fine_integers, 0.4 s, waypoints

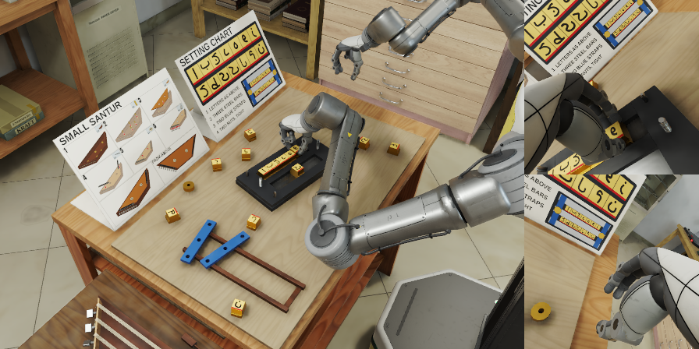R 623 -258 963, 0 0 -100, 96 -29 0, 40, tips 14 23 134, 26 79 135, 7 79 135, -11 43 71. L 634 61 881, 1 0 -100, -95 31 -1, 20, tips 16 -32 134, 26 -69 135, 7 -69 135, -11 -47 60. Base. Camera 163 1063 1843, 36 -62 -70, -86 -50 0
62339,-25755,96255,25218,18670,-30,4044,1395,2255,13425,2566,7891,13526,728,7946,13518,-1073,4308,7116,63438,6090,88103,-18400,25393,-41,2036,1559,-3248,13402,2579,-6909,13522,685,-6899,13538,-1080,-4714,5997,0,0,0

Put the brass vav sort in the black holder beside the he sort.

62330,-25760,96259,25205,18662,-45,4055,1377,2291,13402,2564,7924,13523,725,7884,13516,-1076,4331,7087,63363,6036,87452,-18393,25398,-52,580,1658,-5439,12704,2385,-5885,13190,652,-5851,13101,-1078,-4721,5996,-7,9,2
